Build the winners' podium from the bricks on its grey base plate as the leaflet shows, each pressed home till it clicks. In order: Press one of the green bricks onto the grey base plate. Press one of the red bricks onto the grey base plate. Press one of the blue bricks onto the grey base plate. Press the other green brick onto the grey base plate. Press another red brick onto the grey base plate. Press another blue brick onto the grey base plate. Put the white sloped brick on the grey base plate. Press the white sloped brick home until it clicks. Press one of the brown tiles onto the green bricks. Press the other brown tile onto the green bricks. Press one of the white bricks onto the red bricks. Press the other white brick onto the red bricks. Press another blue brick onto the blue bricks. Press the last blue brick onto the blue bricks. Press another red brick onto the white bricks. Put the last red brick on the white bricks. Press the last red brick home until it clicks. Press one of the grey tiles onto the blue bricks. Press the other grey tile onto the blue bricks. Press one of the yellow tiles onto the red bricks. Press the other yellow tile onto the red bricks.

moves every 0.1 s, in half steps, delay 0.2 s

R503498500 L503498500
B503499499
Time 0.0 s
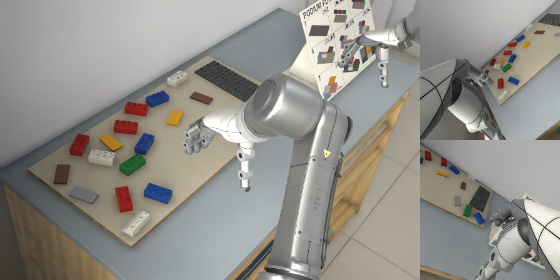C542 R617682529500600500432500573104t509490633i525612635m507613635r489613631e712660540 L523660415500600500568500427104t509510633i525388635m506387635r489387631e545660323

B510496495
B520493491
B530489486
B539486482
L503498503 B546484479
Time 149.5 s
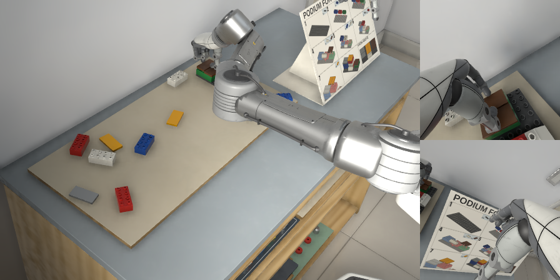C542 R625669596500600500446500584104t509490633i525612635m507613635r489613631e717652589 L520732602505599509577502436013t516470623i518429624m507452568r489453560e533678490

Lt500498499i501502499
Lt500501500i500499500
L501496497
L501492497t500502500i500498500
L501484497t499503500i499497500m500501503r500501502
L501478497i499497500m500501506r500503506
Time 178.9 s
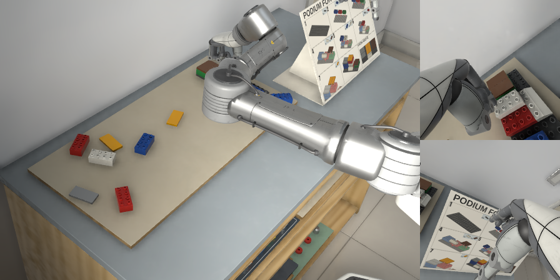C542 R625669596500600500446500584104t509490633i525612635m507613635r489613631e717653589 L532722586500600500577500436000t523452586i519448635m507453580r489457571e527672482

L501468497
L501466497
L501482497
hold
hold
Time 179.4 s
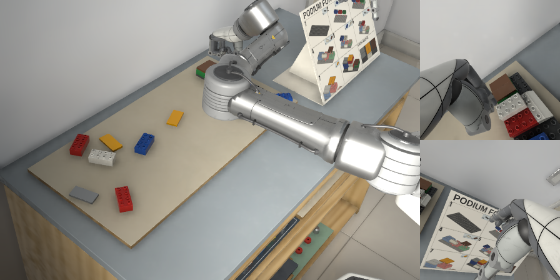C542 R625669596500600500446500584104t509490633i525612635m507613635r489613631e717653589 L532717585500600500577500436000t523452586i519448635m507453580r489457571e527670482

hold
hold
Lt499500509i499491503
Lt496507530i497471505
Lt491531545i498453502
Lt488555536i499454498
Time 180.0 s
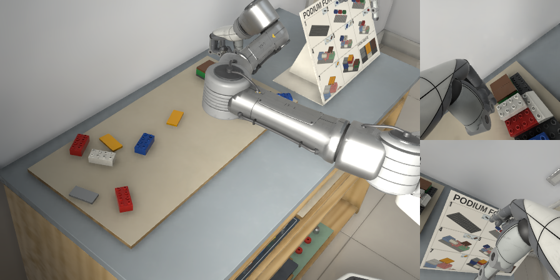C542 R625669596500600500446500584104t509490633i525612635m507613635r489613631e717653589 L532717586500600500577500436000t520454606i516430639m507453580r489457571e527670482

Lt490550517i500467495
Lt495527502
Lt498510498
hold
hold
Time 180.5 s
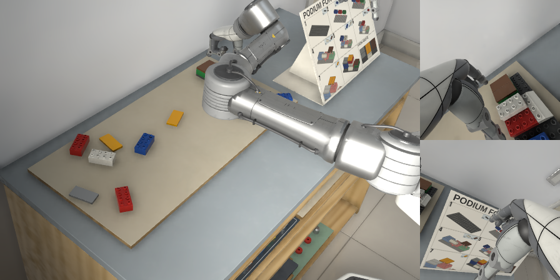C542 R625669596500600500446500584104t509490633i525612635m507613635r489613631e717653589 L532717586500600500577500436072t509508634i516388634m507453580r489457571e527670482

hold
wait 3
L514500510t501495501i500507501
L527502520t501492501i500510501
L522500517t502489501i500512501
L508498505t502490500i500511500
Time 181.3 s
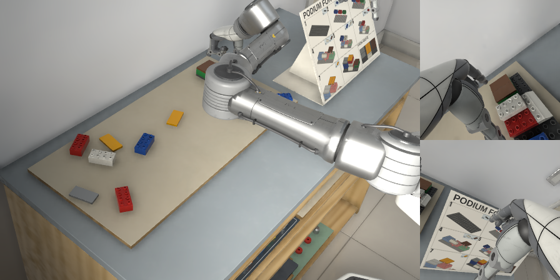C542 R625669596500600500446500584104t509490633i525612635m507613635r489613631e717653589 L535718588500600500577500436065t509505634i516395635m507453580r489457571e529670485

Lt501491500i500511500
Lt501491500i500511500
Lt501490500i500510500
Lt501490500i500510500
L501498497500502500500t501491500i500511500
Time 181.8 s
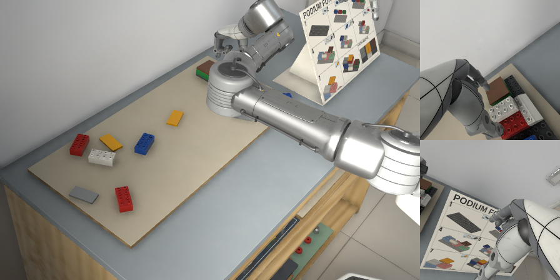C542 R625669596500600500446500584104t509490633i525612635m507613635r489613631e717653589 L535718589500600500577500436044t512492634i516411635m507453580r489457571e529671485

Lt501491500i500511500
Lt501492500i500511500
Lt501493500i500511500
Lt501492500i501512500
Lt502491500i501506500
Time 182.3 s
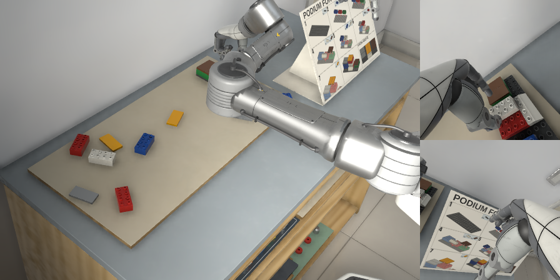C542 R625669596500600500446500584104t509490633i525612635m507613635r489613631e717653589 L536718589500600500576500435022t514478634i516427636m507453580r489457571e529671485

Lt502489500i501506500
Lt502489500
Lt500497499i500506499
Lt501488496i502516495m500500498r500500497
Lt500499500i499500500m500500501r501500500
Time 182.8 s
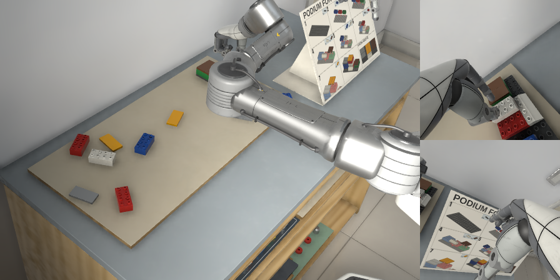C542 R625669596500600500446500584104t509490633i525612635m507613635r489613631e717653589 L536718589500600500576500435001t516463634i517438636m507453580r489457571e529671485

Lt500498500i500501500m500500501r500500501
Lt500499500i500499500m500500497r500499497
Lt500501501i500496501m500499500r500500501
Lt500500501i499495501m500500501r500500501
hold
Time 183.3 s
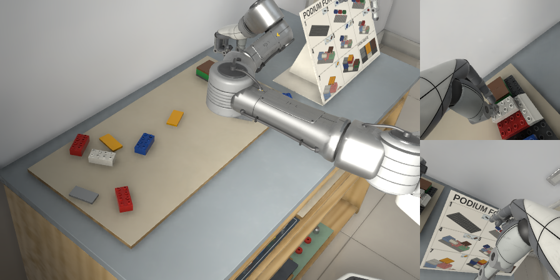C542 R625669596500600500446500584104t509490633i525612635m507613635r489613631e717653589 L536718589500600500576500435000t517460633i518444634m507453578r489456569e529671485

hold
hold
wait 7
L499502498
L499528498
L499550498e503526503
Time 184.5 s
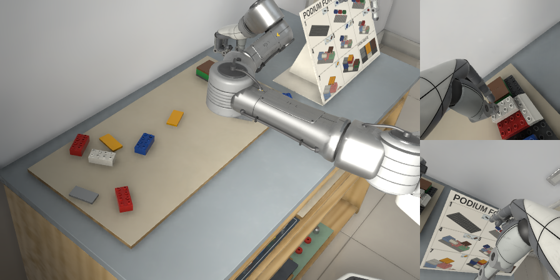C542 R625669596500600500446500584104t509490633i525612635m507613635r489613631e717653589 L535718589500600500576500435000t517460634i517439635m507453580r489456571e529671485

L497538499
L495512498
L498498494
L502498493
L505498496
